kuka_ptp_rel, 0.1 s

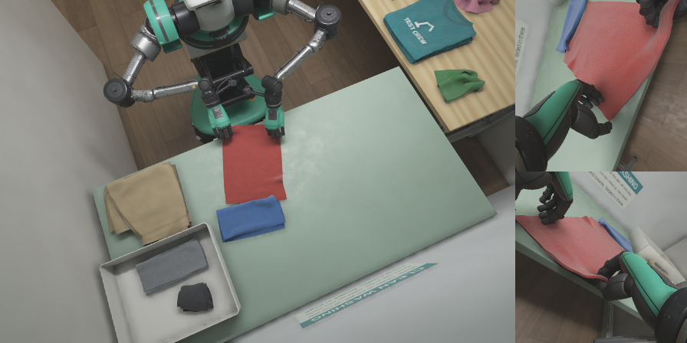R joints 83 58 -79 137 25 -82 80, 503 -123 19, 25 0 -97, 97 0 25, 0, tips 17 47 120, 21 60 126, 4 58 124, -13 53 122, -27 55 109. L joints 109 37 -95 105 67 -73 36, 557 69 24, -5 28 -96, -84 51 20, 44, tips 15 -17 124, 21 -76 125, 4 -76 125, -13 -77 121, -28 -79 109. Torso joints 136. Base. Camera 1047 -191 1206, -27 9 -96, 39 92 -2

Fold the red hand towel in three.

R: PTP_REL {A1 0.31, A2 0.73, A3 0.47, A4 0.12, A5 1.98, A6 0.54, A7 -1.04}
L: PTP_REL {A1 0.02, A2 -0.04, A3 0.01, A4 0.77, A5 -0.32, A6 -0.46, A7 1.24}
L: GRIP(44.5)
L: SET_index({index_x -1.0, index_y 0.2, index_z 0.0})
